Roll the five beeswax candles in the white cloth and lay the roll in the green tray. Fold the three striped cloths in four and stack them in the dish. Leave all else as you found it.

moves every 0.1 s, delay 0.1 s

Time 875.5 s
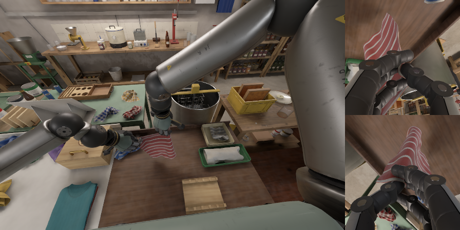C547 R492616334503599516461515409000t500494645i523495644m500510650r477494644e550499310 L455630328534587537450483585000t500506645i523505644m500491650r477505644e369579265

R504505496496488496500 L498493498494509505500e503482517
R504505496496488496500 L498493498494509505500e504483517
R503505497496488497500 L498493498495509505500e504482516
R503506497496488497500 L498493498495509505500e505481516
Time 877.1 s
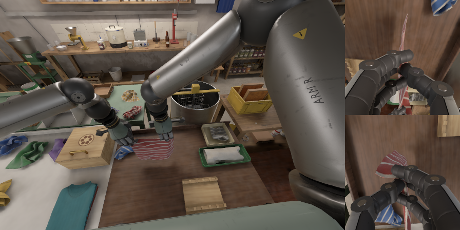C547 R494623331514599502512500401000t500494645i523495644m500510650r477494644e541503311 L451623325524597503487500599000t500506645i523505644m500490650r477503645e375556281

hold
hold
hold
hold
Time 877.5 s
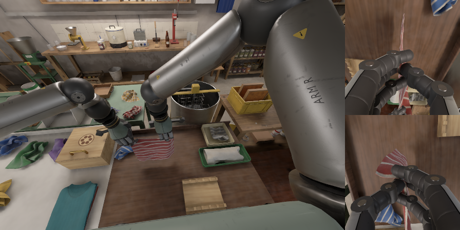C547 R494623331514599502512500401000t500494645i523495644m500510650r477494644e541503311 L451623325524597503487500599000t500506645i523505644m500490650r477503645e375556281

hold
hold
hold
hold
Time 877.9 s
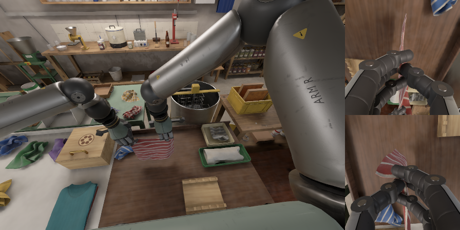C547 R494623331514599502512500401000t500494645i523495644m500510650r477494644e541503311 L451623325524597503487500599000t500506645i523505644m500490650r477503645e375556281

hold
hold
R502502499 L501502499500500501500
R502506499 L501505499e502498503
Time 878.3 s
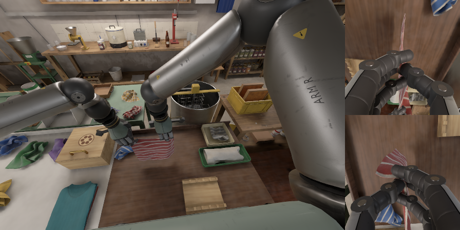C547 R494624331514599502512500401000t500494645i523495644m500510650r477494644e541503311 L451624325524597503488500599000t500506645i523505644m500490650r477503645e376556282

R502510499 L502509499e501495501
R502512498e498511506 L502513498e499495499
R502515495e503518509 L501516495e498496499
R502516491e504520511 L502515492500500500500e498497498
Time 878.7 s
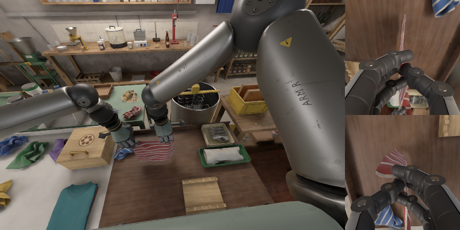C547 R494629330514599502512500401000t500494645i523495644m500510650r477494644e541508314 L451629325523597503488500599000t500506645i523505644m500490650r477503645e375554282

R503513488e501514509 L503512489e498495497
R503513485 L503512485e497500497
R503510483 L502510483e496503496
R503508482e499504502 L502508482e496506495
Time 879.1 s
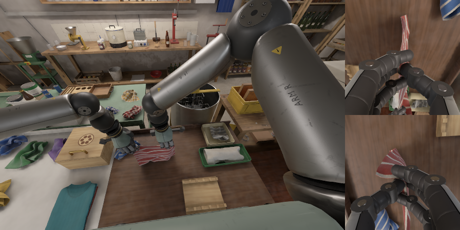C547 R495634324514599502512500401000t500494645i523495644m500510650r477494644e541511316 L452634319523597503488500599000t500506645i523505644m500490650r477503645e374552280

R503508483e497505504 L503508483e497506495
R503511483e495507504 L503510484
R503512485 L503512485
R503513486 L503512486
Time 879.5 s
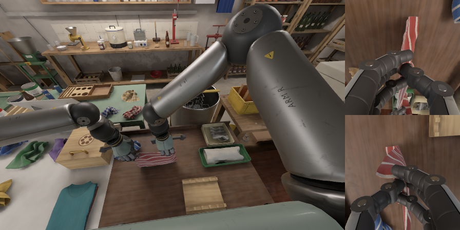C547 R496640318514599502511500401000t500494645i523495644m500510650r477494644e539515317 L453640313523597503488500599000t500506645i523505644m500490650r477503645e373556278

R503513486 L502513485
R503514486 L502513486
R502514487 L502513486
R502514487 L502513487
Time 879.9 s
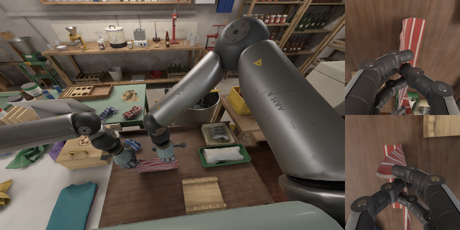C547 R496646312514599502512500401000t500494645i523495644m500510650r477494644e537520319 L454646307523597503488500599000t500506645i523505644m500490650r477503645e372560277

R503514487 L502513487
R503514487 L503513487
R503513486e496516504 L503513487
R503513486e501521507 L502513486
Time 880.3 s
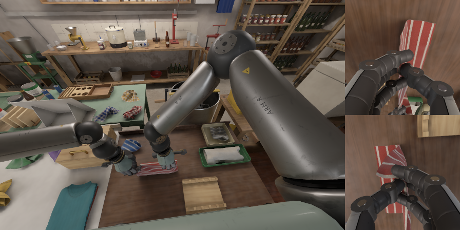C547 R497652307514599502511500401000t500494645i523495644m500510650r477494644e535525320 L454652301523597503488500599000t500506645i523505644m500490650r477503645e372564275

R503514486 L502513486501500500500
R503513486 L502513486
R503512485501500500500e496518503 L502512485501500500500
R503512484502499500500e501524506 L503511484
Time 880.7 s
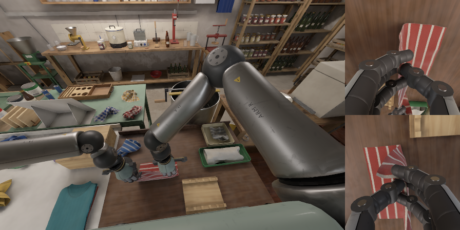C547 R498658301514599502511501401000t500494645i523495644m500510650r477494644e533533322 L455659296523597504488499599000t500506645i523505644m500490650r477503645e371568273

R503512484e501527505 L503511484502500500500
R503511484502500500500e500526504 L503511484
R503511484e496522501 L502510484502500500500
R503511483502500501500e496523500 L502510484502500500500
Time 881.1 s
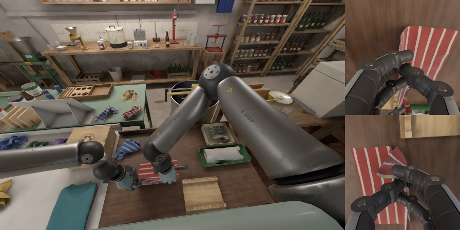C547 R498664294514599505512503401000t500494645i523495644m500510650r477494644e533544324 L456664289523597506488496599000t500506645i523505644m500490650r477503645e370572270

R503511484502500501500e497525500 L502510484502500501500
R503511484502500500500e494521499 L503510484
R503511484502500500500e491516497 L503510484502500500500
R503511483502500500500e493521497 L502511484502500500500
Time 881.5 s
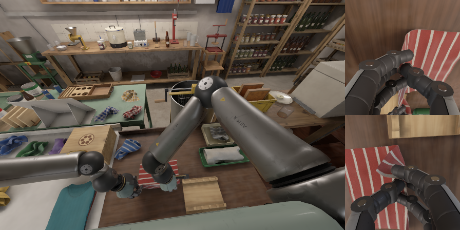C547 R499668287513599508512506401000t500494645i523495644m500510650r477494644e530553323 L456668282523597509488494599000t500506645i523505644m500490650r477503645e370575267

R503511484503500500500e497526498 L502511484503500500500
R503512485503500501500 L503512484503500500500
R503513485504500501500 L503512485503500500500
R503513486504500500500 L503512487504500500500
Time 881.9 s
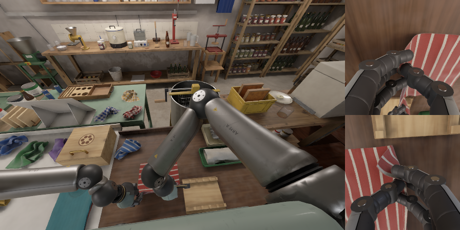C547 R500674281512599512512511401000t500494645i523495644m500510650r477494644e527563321 L457674276523597513488489599000t500506645i523505644m500490650r477503645e369580262

R502512487504500500500 L502512487504500501500
R502510490504500500500 L501510489504500501500
R502508493504500501500 L502508492504500500500
R502506494 L502505494
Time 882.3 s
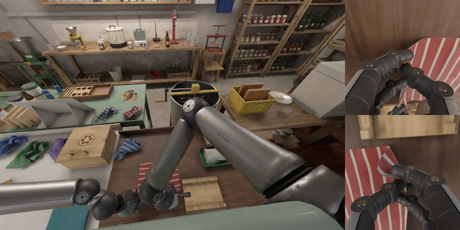C547 R501679277512598518511517402000t500494645i523495644m500510650r477494644e521568317 L458679272522596519489484598000t500506645i523505644m500490650r477503645e368584256

R501503496501500500500 L501502497
L501500500501500500500
hold
hold
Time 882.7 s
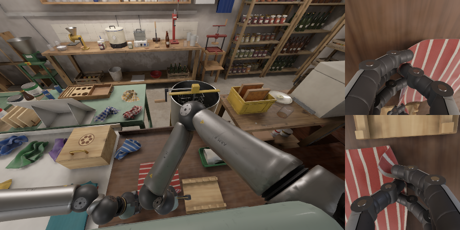C547 R501680276512598519511517402000t500494645i523495644m500510650r477494644e519570316 L458680272522596520489482598000t500506645i523505644m500490650r477503645e367584254

R502499499
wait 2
L501499499
R501499500
R500498501499500500500 L500498500499500500500
R500496502497500500500 L500496502497500500500
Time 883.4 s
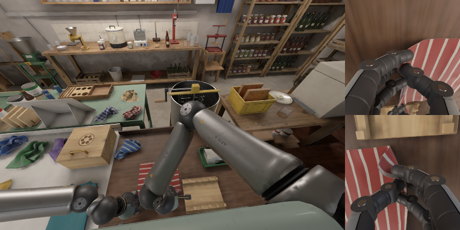C546 R501680277512598518511517402000t500494645i523495644m500510650r477494644e520569317 L458680272522596519489483598000t500506645i523505644m500490650r477503645e367584255

R500494504495500499500 L500493505495500499500
R499492507494500499500 L499491507493499499500
R498490509493500499500 L498491508493500500500
R497490509492499500500 L497490510493500500500
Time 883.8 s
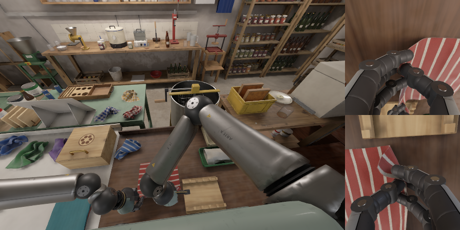C547 R499676279513599509512508401000t500494645i523495644m500510650r477494644e527565321 L457676274523597511488492599000t500506645i523505644m500490650r477503645e368581261

R498490511493499500500 L497490510493500500500
R498491511494500499500 L498491511493500500500
R499492512495501499500 L499492512494500500500
R499492512496500500500 L499492513496500499500
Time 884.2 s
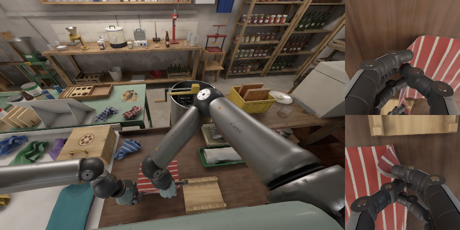C547 R498673285514599500512498401000t500494645i523495644m500510650r477494644e534561324 L456673279524597501488502599000t500506645i523505644m500490650r477503645e370577266

R499493513496500500500 L499493513496500499500
R499494514496500499500 L499494513496500500500
R500495514497500499500 L500495514497500500500
R500496514497500500500 L499496515497500500500
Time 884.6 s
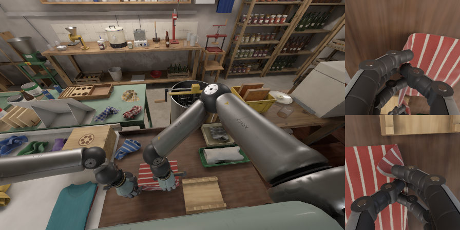C547 R497670291515599494512492401000t500494645i523495644m500510650r477494644e538558326 L455670285525597495488508599000t500506645i523505644m500490650r477503645e371575270

R499497514496500500500 L499497514496500500500
R499498515496500500500 L499498514496500500500
R500499515496500500500 L499499515496500500500
R500500515496500499500 L499500514495500500500
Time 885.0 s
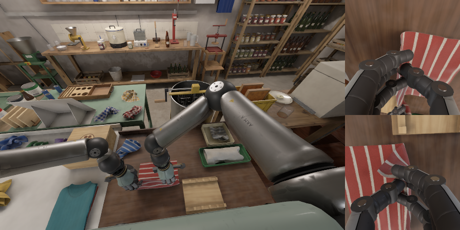C547 R497669297515598488512486402000t500494645i523495644m500510650r477494644e542556326 L454669292525596489488514598000t500506645i523505644m500490650r477503645e373574273

R499502514496500499500 L499501514495500499500
R499503514496500500500 L499502514496500499500
R500503514496500500500 L499503514496500500500
R500503514495500499500e497500499 L499503514496500500500
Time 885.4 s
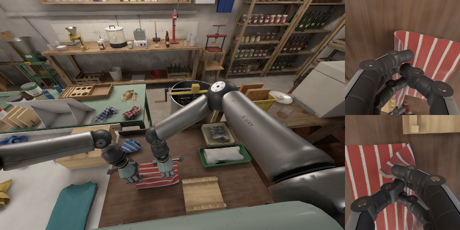C547 R496670304516597481512479403000t500494645i523495644m500510650r477494644e543557327 L453670298527595482488521597000t500506645i523505644m500490650r477503645e376574277

R500504514495500499500e494502499 L500504514496500500500
R499505514496500500500e496504499 L499505513495500500500
R500506513496500500500e495505499 L499506512495500500500
R500506512496500499500 L499507513496500500500
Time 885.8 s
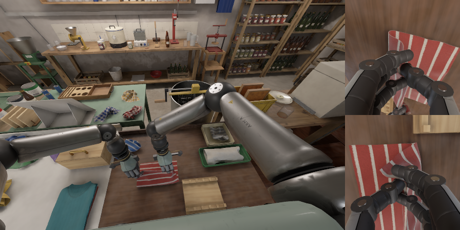C547 R495673310517595474512472405000t500494645i523495644m500510650r477494644e541558326 L453673304527593475488529595000t500506645i523505644m500490650r477503645e380575282

R500507512496500499500 L499507513496500500500
R500507512496500500500 L499507512496500499500
R500508512497500500500 L499508511497500500500
R500508512498500500500 L500509510497500500500
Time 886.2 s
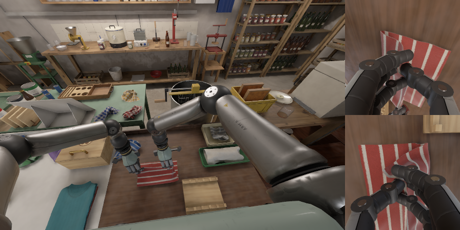C547 R494676316518593468512466407000t500494645i523495644m500510650r477494644e538561325 L452676310528591470488534593000t500506645i523505644m500490650r477503645e385576287

R500509511498500500500e491513496 L500509510497500500500
R500509510498500500500e491518496 L499509510498500500500
R500508508498500500500 L500508509498500500500
R501508507498500500500 L500507507
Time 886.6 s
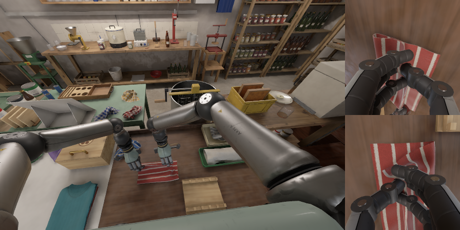C547 R493680320518592465511462408000t500494645i523495644m500510650r477494644e535567323 L451681315528590466489538592000t500506645i523505644m500490650r477503645e390579290

R501506505 L500505505499500500500
R500503503 L500503503
L501501501
hold
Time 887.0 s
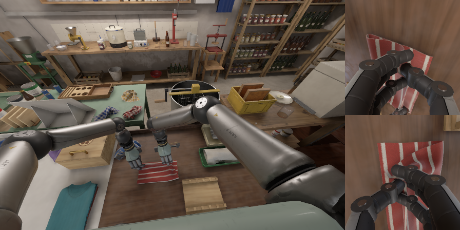C547 R493682322518591464511461409000t500494645i523495644m500510650r477494644e532569322 L451683317529589465489539591000t500506645i523505644m500490650r477503645e392580292

hold
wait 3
R502499500 L500499500
L500500500
R502500500 L501501501
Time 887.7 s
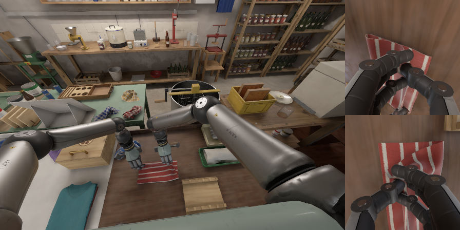C547 R493682322518591464511461408000t500494645i523495644m500510650r477494644e533569322 L451683317529589465489539591000t500506645i523505644m500490650r477503645e392580292

R502500500 L501501501
R502500501 L501501502501500500500
R502500501501500499500 L501502503
R502501500 L500502502
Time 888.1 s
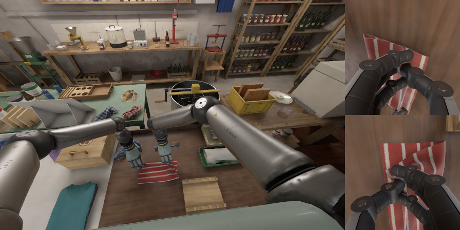C547 R493683323519591464511462408000t500494645i523495644m500510650r477494644e532569322 L451684318529590466489538592000t500506645i523505644m500490650r477503645e393580292

R502501500 L500502501501500500500
L501501501
hold
hold
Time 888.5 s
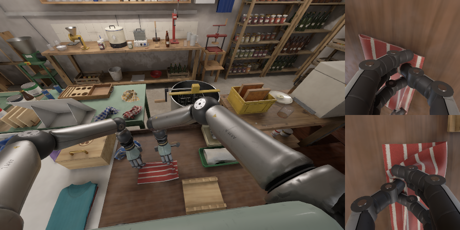C547 R494683324519592464511462408000t500494645i523495644m500510650r477494644e532569321 L451685319529590467489538592000t500506645i523505644m500490650r477503645e393580293

L500499499
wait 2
Rt500509495r500501500
Rt500504497i500506501m500491495r500507502
R502498498t500493499i500515502m500502496r500515502
R502498497t500486500i500520502m500511498r500519502
R502498497t500484501i500517501m500509497r500517501
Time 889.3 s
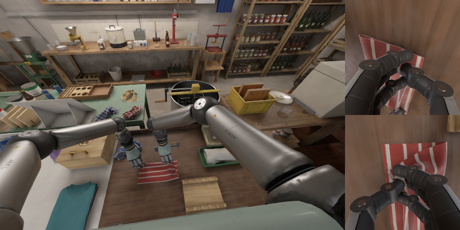C547 R494683323519592464511462408001t500493644i523502645m500511648r477500644e532569322 L451685319529590467489538592000t500506645i523505644m500490650r477503645e393580293

R502498496t500486501i500514501m500508498r500519502
R501498496501500501500t500493501m500503499r500511502
R501498497t500498500m500501500r500506501
R501498497
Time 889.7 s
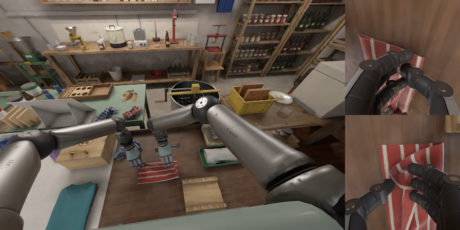C547 R494683322518592465511463408024t500479645i523518646m500520646r477519646e534568322 L451685319529590467489538592000t500506645i523505644m500490650r477504644e393580293

R501498496t500501500r500501500
R501498496
R502498496
hold
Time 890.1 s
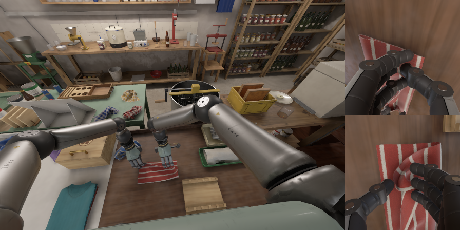C547 R494682321518592465511463408023t500479645i523519646m500520647r477519646e534568323 L451685319529590467489538592000t500506645i523505644m500490650r477504644e393580293

R501498497
Rr500499500
R501499498
hold
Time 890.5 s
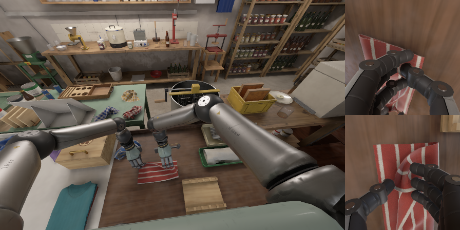C547 R494682320518592465511463408023t500479645i523519646m500519647r477519646e535568323 L451685319529590467489538592000t500506645i523505644m500490650r477504644e393580293

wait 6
R502498498501501501500t500496500i500504500m500503500r500504500
R501498497503501501500
R501498497506502500500m500503500r500504500
R501497495507503500500
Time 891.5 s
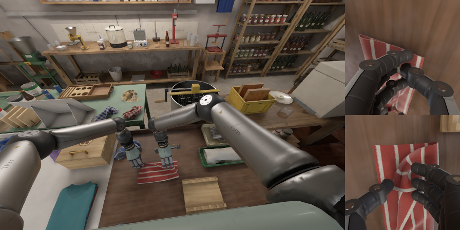C547 R494681320517593468510466407028t500477645i523522646m500522647r477521646e537567324 L451685319529590467489538592000t500506645i523505644m500490650r477504644e393580293

R501496495508503501500
R500496495510503501500
R500496495510504501500
R501496495510504501500t500498500i500502500m500502500r500502500
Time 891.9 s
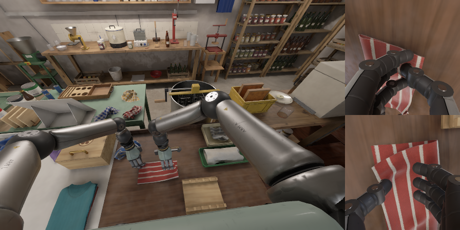C547 R494680318515597480506479402030t500475645i523523646m500523647r477523646e541565325 L451685319529590467489538592000t500506645i523505644m500490650r477504644e393580293

R501496495510503501500t500495500i500505500m500505500r500505500
R501497495510503502500m500505500
R501499495510504503500
R501500495510504503500
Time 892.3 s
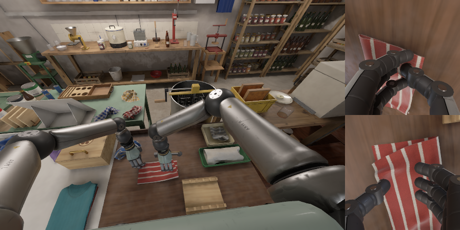C547 R494679317512599494501494400038t500472645i523527646m500527647r477527646e544564326 L451685319529590467489538592000t500506645i523505644m500490650r477504644e393580293

R502500495510503503500
R502500495509503503500
R501500495509503503500
R502501495510503503500
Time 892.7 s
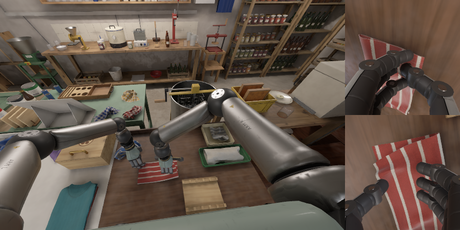C547 R494679316508599509495509401040t500471645i523528646m500528647r477528646e545564326 L451685319529590467489538592000t500506645i523505644m500490650r477504644e393580293

R502501495510503503500
R502501495510503503500t500498500i500502500m500502500r500502500
R501501496510504502500
R501503497510504501500t500498500r500502500
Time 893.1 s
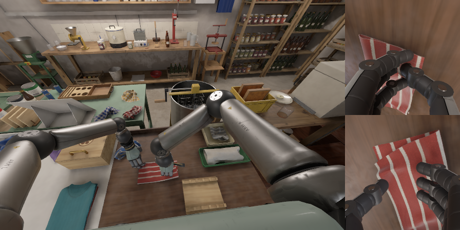C547 R494680315504597523489523403041t500470645i523528646m500528647r477528646e542566325 L451685319529590467489538592000t500506645i523505644m500490650r477504644e393580293

R502505498508504500500
R502505500507504500500
R502504502506504500500e488504496
R502503503504503499500
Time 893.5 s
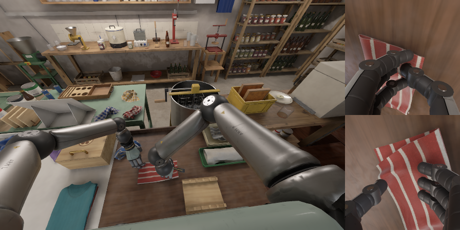C547 R495682315505594534483535408043t500469645i523530646m500529647r477530646e537569323 L451685319529590467489538592000t500506645i523505644m500490650r477504644e393580293

R503501504
R503500504
R503500506
R503500506
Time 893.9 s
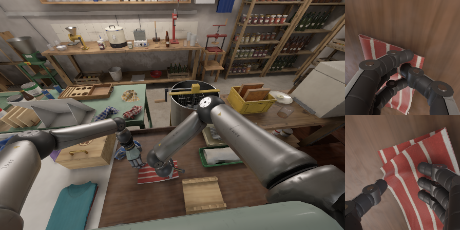C547 R495683317507593536482537409043t500469645i523530646m500529647r477530646e537569323 L451685319529590467489538592000t500506645i523505644m500490650r477504644e393580293

R503499505
R503499505
R503499506
R503500506
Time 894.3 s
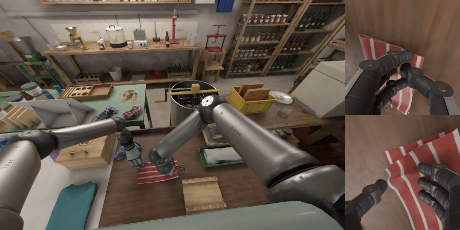C547 R496683320507593536482537409043t500469645i523530646m500529647r477530646e539568324 L451685319529590467489538592000t500506645i523505644m500490650r477504644e393580293

R503500505
R503499505
R503499505
R504500505
